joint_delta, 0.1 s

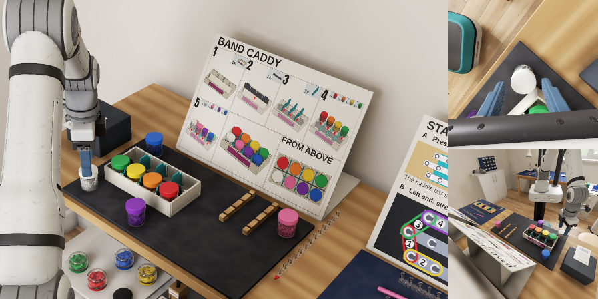R joints -17 41 94 0 44 86, 614 165 78, 0 0 -100, 94 35 0, 55. Torso joints 514. Camera -441 -355 954, 80 16 -58, 23 -97 5

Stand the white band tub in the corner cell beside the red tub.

R500509501500489500476
